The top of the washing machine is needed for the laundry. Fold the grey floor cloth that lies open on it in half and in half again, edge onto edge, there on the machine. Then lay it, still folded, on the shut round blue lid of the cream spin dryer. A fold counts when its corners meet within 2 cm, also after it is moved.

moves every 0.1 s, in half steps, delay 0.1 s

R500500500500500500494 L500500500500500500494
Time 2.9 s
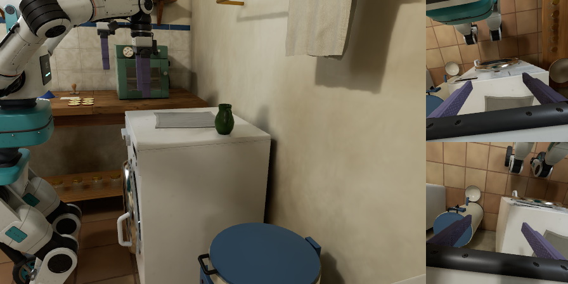C518 R444543502500600500466500594128e404489440 L388531581500600500466500594128e336477634

R500504512500508500500 L507506508500494500500
R499512527500518500481 L515516522500484500481
R499524550500532500500 L526528540500474500500
R497532570500546500469 L536538555500464500488
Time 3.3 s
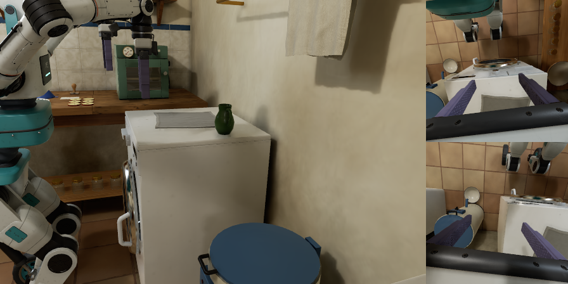C518 R444546508500600500479500598114e405488444 L391534586500600500456500590109e336479636

R496534580500552500500 L544544564500456500500
R497536583501554498488e514488565 L545546567501454498488
R498536581503554499500e510488568 L543546566499456497500
R496536580503554499487 L542544565499456497487
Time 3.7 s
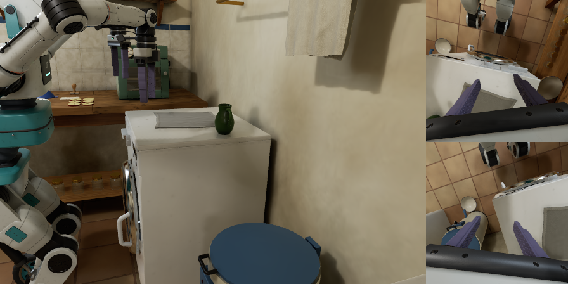C518 R443554526500600500520500598085e409486459 L400544600500600500429501570085e337484640

R498536581501554498500 L543544566500456500500e508516507
R498536581503554499488 L544544564500456500488
R499536580503554499500 L544544561501456498500
R497536579503554499488 L543544563501456498488
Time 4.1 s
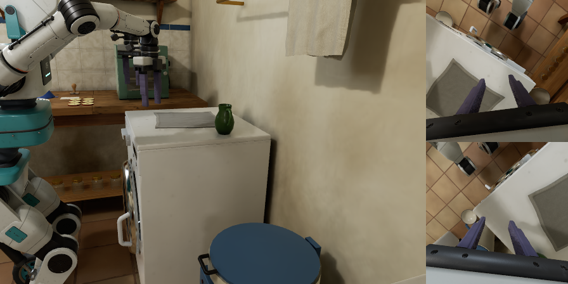C518 R443562543501600500557499582059e410487476 L410553614500600499409501542060e339488642

R497536574501554498500e496508576 L540546559501456498500
R498536568501554498500e495512573 L538548556501456498500
R497540570503550499500e497522570 L536554555501460498500
R498550572502544501500e495532573 L539564557501464498500
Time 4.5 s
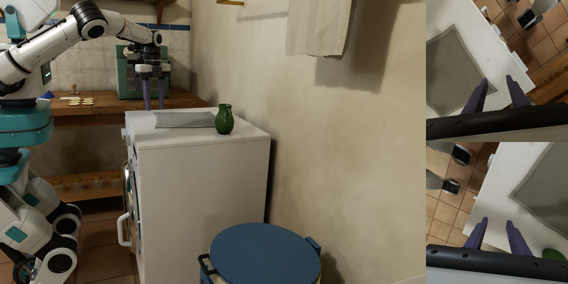C518 R442570559501600500585499553047e410490492 L418564627501600500401501511047e344494642

R498558572501540498500 L539576557501466498500e530550508
R497564567501540498497e498552565 L537586553501468498497
R498558556503534499500e502556549 L530580544501472498500
R500544541503526499500e503546536 L523560533501478498500
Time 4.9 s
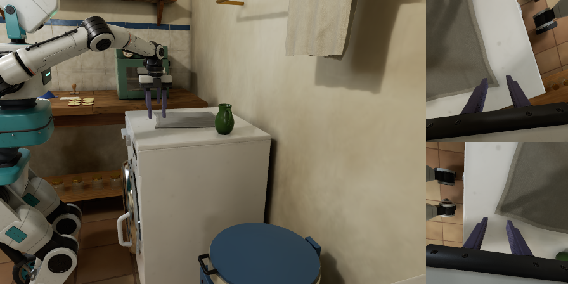C518 R442583574501600500596499526047e409501507 L426582638501600500401501486044e351504643

R501526523501516498500e501528519 L513534519501488498500
R500510509 L503514506
hold
L500500500500500500500
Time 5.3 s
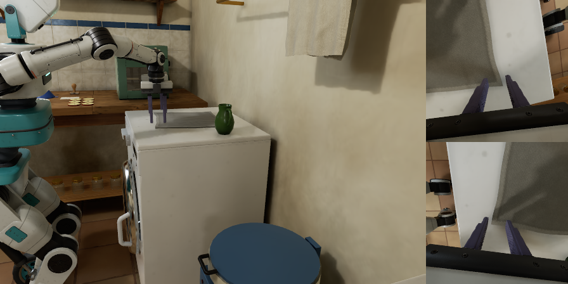C518 R442587577502600500598498519044e409505510 L428587641502600500402502481044e352507643

hold
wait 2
R499502502 L499502502
R498506503 L498506503
R495510504 L495508504
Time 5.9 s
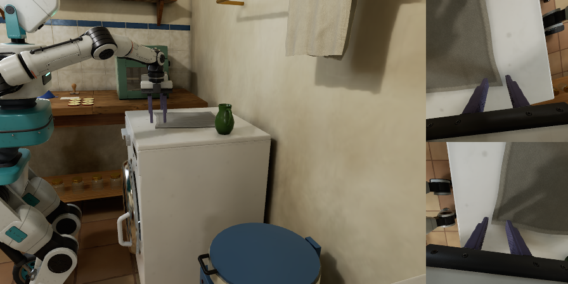C518 R442587577502600500598498520044e409505510 L428587641502600500402502481044e352507643

R495510504 L495508504
R495510504 L498510503
R498510503 L498510503
R499510502 L499510502
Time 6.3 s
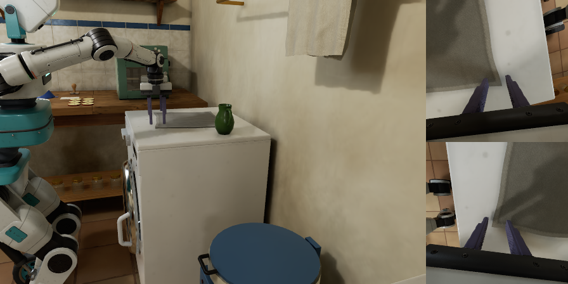C518 R441589578502600500598498520044e409506511 L427589642502600500402502481044e352508644

R500510500 L499510502
R500510500 L500510500
R500510500 L500510500
R500510500 L500512500
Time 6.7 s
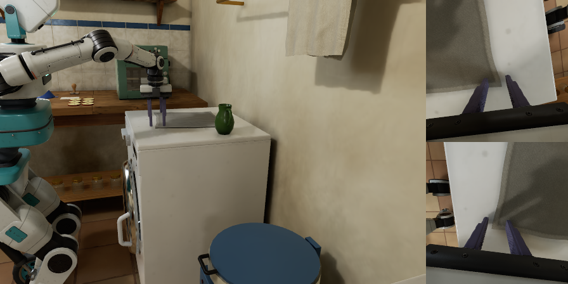C518 R441591578502600500598498520044e409507511 L427591642502600500402502481044e352509644

R500512500 L500512500
R500512500 L500512500
R500500500 L500500500
hold
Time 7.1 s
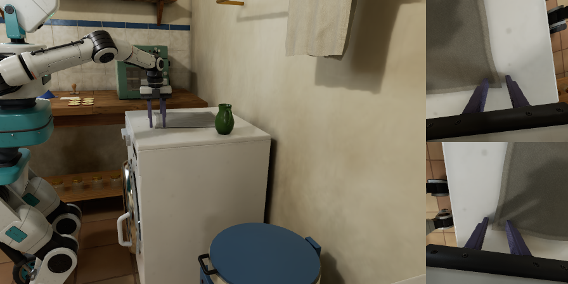C518 R441592578503600501598497520044e410508511 L427592642502600500402502481044e352509644

hold
hold
hold
hold
R498504499500500500486 L498504499500500500486
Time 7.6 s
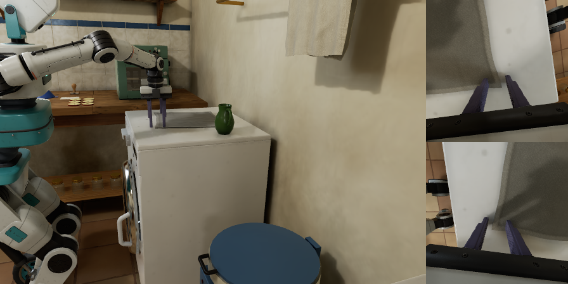C518 R441592578502600500598498520044e410508511 L427592642502600500402502481044e352509644

R498506499500500500470 L497506501500500500470
R497504498 L496506500
R496504500499500502460 L496506500499500502460
R496504500499500502460 L496504500499500502460
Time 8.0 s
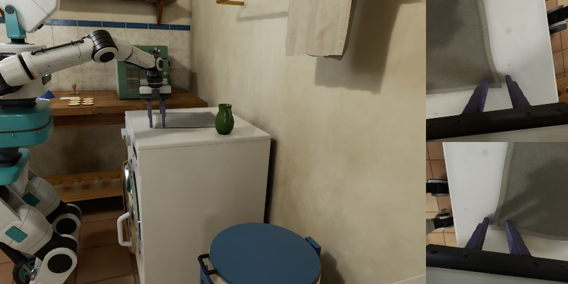C518 R441592578503600501598497520031e410507511 L426592642502600500402503481042e351509645

R496506500499500502490 L494506499501500503469
R494506499499500502495 L494506499
hold
R494506499 L495506502
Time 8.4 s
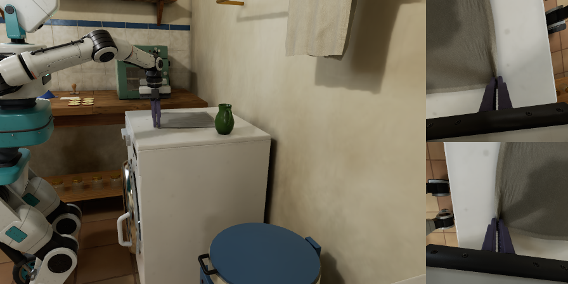C518 R440592578502600500598498520006e410507510 L426592641502600501402502481005e351509645

L495506502
L493506501
R495504497 L494504499
R490490490 L491492492
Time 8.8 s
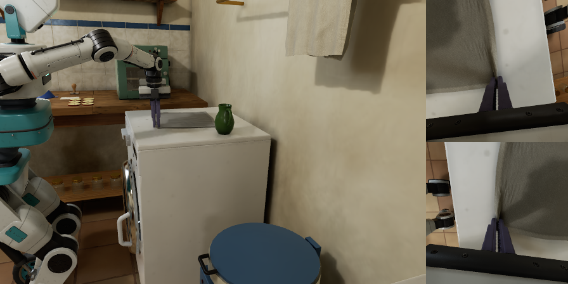C518 R439592578502600500598498520005e410507510 L425592641502600501402502481005e350509645

R487474481 L485474482
R483452470 L479452468500498500500
R477438459500498500500 L473438457
R472440452499496502500 L468440447499496502500e473458499
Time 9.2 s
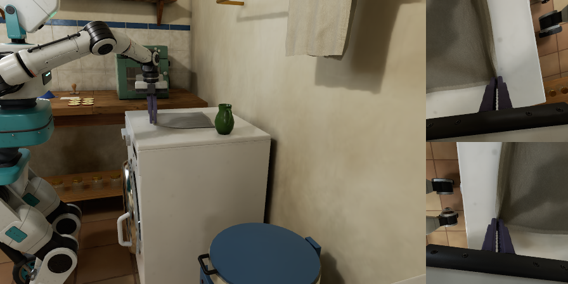C518 R435583572502600501598498520005e410498502 L421583635502600501402502480005e346503646

R469448446 L462448442
R467456440499496502500 L458456440499496502500
R465462439499496502500 L457462437499496502500
R465468436498496503500e490462437 L458466433499496502500
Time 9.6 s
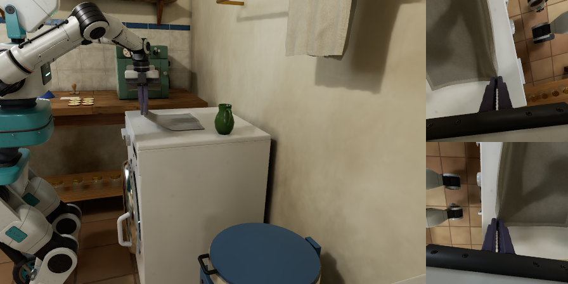C518 R428573559502600501597498523005e409487488 L412573622501600501403501477005e341496646

R464472434498496503500 L456470432499496502500
R462476433 L454476431e484472491
R461480434499498502500 L456480432499498502500e490474490
R469486446 L465486444499498502500e494480490
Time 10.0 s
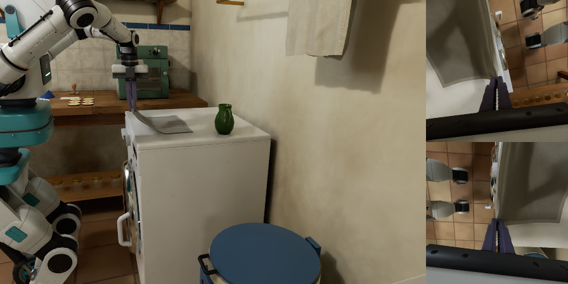C518 R420567545501600501597499525005e406480473 L402567607501600501403501475005e337490644

R478492462 L474492460
R488496480 L487498481
hold
L500500500
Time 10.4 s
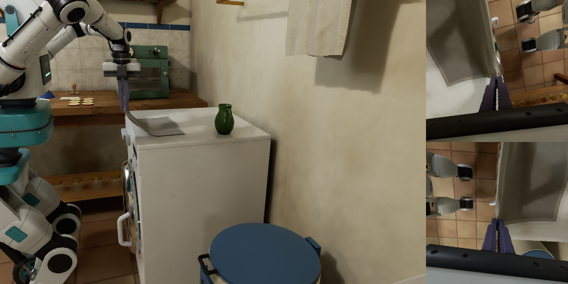C518 R417566539500600500597500525005e405479467 L399566602500600500403500475005e337488643

L500500500
R499500502500498500500
hold
R502500501 L502500501
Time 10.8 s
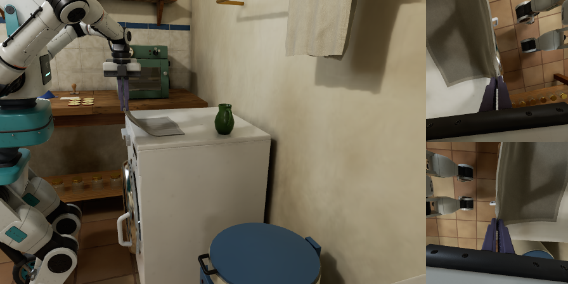C518 R417566539500600500597500526005e405479468 L398566602500600500403500475005e337488643

R518498505500498500500 L513498505500496500500
R537494512500494500500 L528494511500494500500
R561492523500490500500 L547492519500490500500
R579492531500488500500 L560492524500488500500
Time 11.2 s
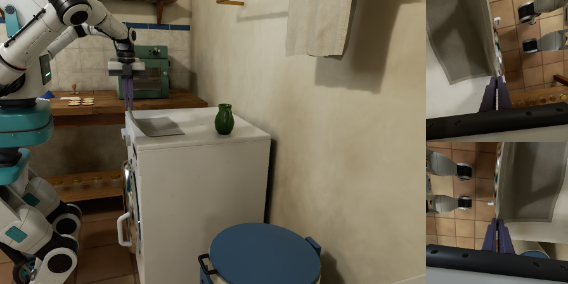C518 R424565542500600500595500530005e407482471 L404565604500600500405500470005e340489642

R585500532500490500500e520528546 L568500529500488500500
R585512532501492498500e518530549 L573510530501492498500
R580524529 L573524530
R576536529 L571536529e548526476
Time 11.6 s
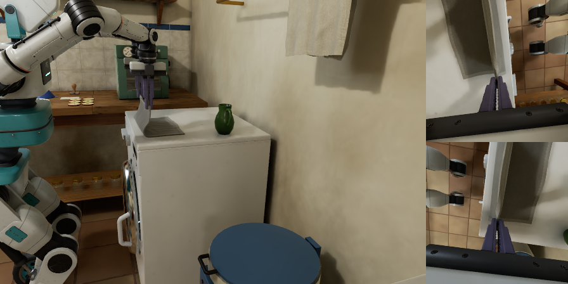C518 R442567549499600500593501536005e412489481 L420567610499600500407499465005e350493637

R568544527 L566542526e546530475
R556546522 L556546522e544534479
R546546517 L545546518e537534484
R538546514 L538546514e531532485
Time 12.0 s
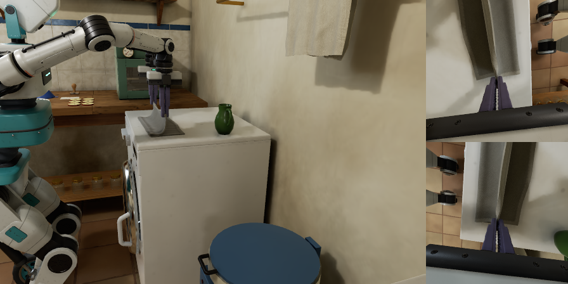C518 R454575553499600500593501536005e415498489 L431575615499600500406499465005e358498633

R534548512 L534548512e527532485
R530548512 L530548512
R522540510 L522538510
R515526506501500498527 L515526506500498500527
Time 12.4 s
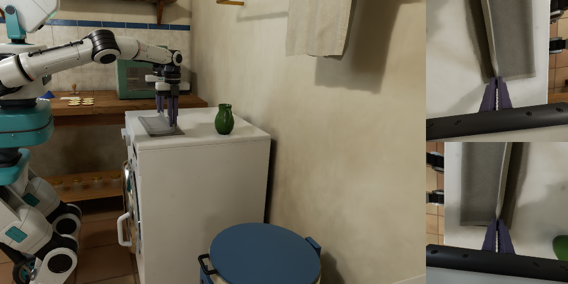C518 R461586556499600500593501535005e416507496 L438586617499600500406499465005e364506630

R508512502 L508512502
hold
hold
hold
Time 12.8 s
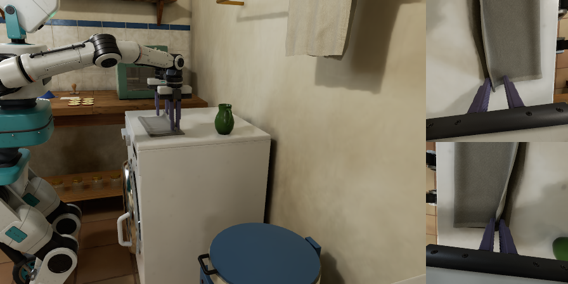C518 R463588557500600500593500536031e417510498 L439588618499600500407499464032e366509628

hold
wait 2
R500498500 L500498500
R502488501 L502488501
R503474502500500500503 L503474502500500500503
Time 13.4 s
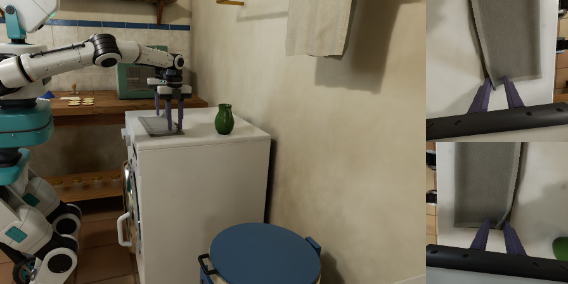C518 R463588556500600500593500536032e417510498 L439588618499600500407499464032e366508628

R500464500500504500500 L495458504
R494460494499510502505 L484450507500500500507
R492472493499526502500 L466448515
R492486493501544503503 L449454522500502500511e450458536
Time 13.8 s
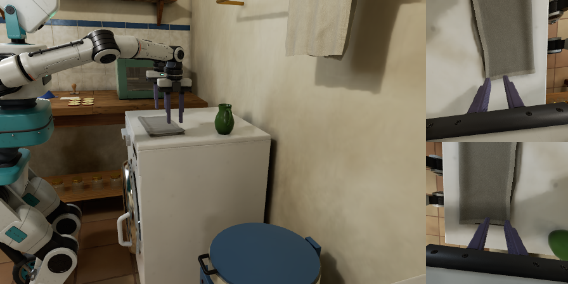C518 R462580556500600500597500526037e416506497 L436577620500600500407500464039e362503631

R492494493501554503500 L438456525
R491494492501554503500 L433456524500500500504
R488496493501554503500 L432458526
R489494491502554501505 L432458526499502502505
